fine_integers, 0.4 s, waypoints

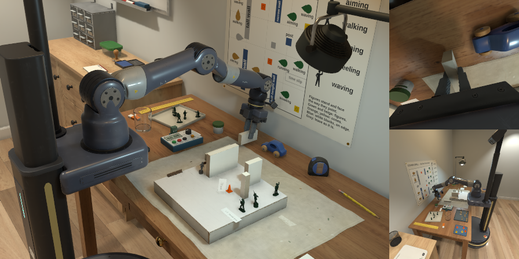R 678 -24 47, -22 0 -98, -2 -100 1, 19. Base. Camera -451 -1126 861, 54 71 -45, 80 -60 2
67808,-2372,4709,31164,-289,-3410,1921,0,0,0

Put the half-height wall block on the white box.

66786,-3029,15715,31168,-289,-3396,1558,-5,-1,0
